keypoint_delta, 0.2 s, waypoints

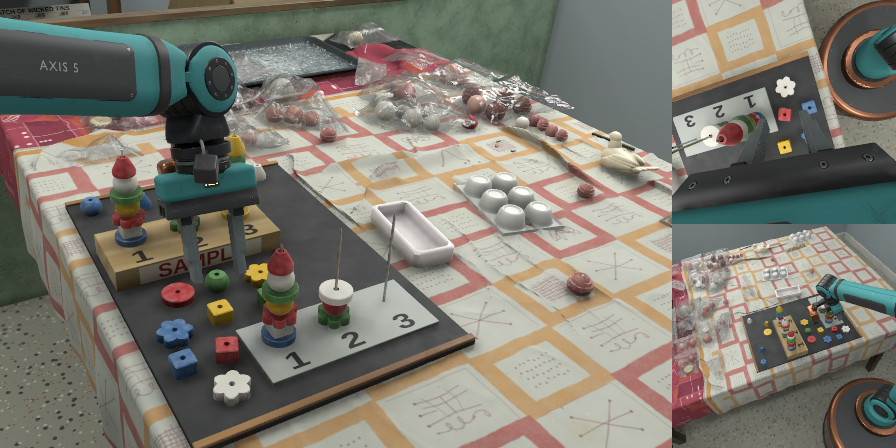R -112 483 678, 16 94 -31, -89 0 -45, 44. Camera 636, 3 52 85, 100 -7 0

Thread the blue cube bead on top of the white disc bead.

R465557478498500506510500503
